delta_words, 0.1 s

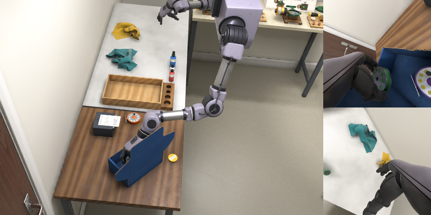R 128 1301 2000, 39 86 34, -92 36 16, 96, tips 15 -12 123, 26 105 124, 5 106 125, -16 106 122, -40 102 103. L -53 1434 967, 12 92 -38, 95 0 31, 65, tips 15 -8 125, 24 -88 126, 5 -88 125, -12 -42 56, -28 -39 51. Base. Camera 1562, 4 73 68, 100 -6 0

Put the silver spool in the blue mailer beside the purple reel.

L left 1 down 9 close 15t502477498i499511500m500511499r500501500l500500500 B500500500
